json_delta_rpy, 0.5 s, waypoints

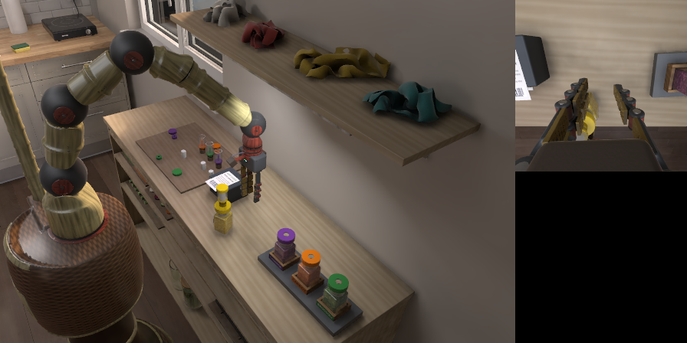R 568 -201 160, 0 0 -100, -1 -100 0, 42. Base. Camera -130 -1107 1112, 50 63 -60, 79 -61 2

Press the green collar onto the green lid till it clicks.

{"arm": {"position": {"x": 3.7, "y": 207.7, "z": -17.0}, "rotation": {"roll": 0.5, "pitch": -0.1, "yaw": 0.0}}, "base": {"forward": 0.1, "left": 0.0, "turn_left": 0.0}}
